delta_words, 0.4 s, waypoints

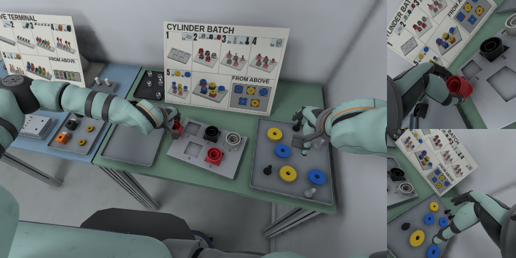R 230 458 272, 0 100 0, 11 0 99, 81, tips 13 -10 103, 20 89 104, 5 90 105. L -115 594 403, -1 100 0, -32 0 -95, 41, tips 13 -12 105, 17 -66 105, 3 -65 106. Base. Camera 661, -7 83 55, 100 8 0

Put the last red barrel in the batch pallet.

R right 0 tipaway 0t500500500i500500500m500500500 L right 55 down 5 away 21 cw 6 tipright 1 close 15t504460486i499528492m501514496
